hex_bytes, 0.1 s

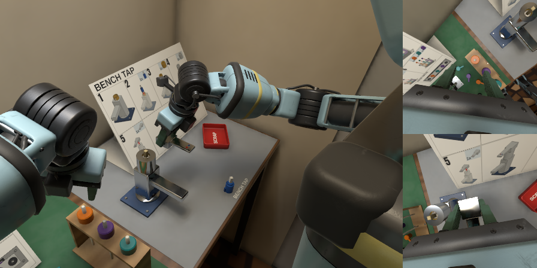R -53 495 598, -30 94 18, 53 1 85, 42. L -199 413 332, -19 95 25, 98 18 6, 62. Base. Camera 654, 5 62 78, 100 -9 0

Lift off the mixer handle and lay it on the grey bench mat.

798860904800800800B64800800800800800800704800800800
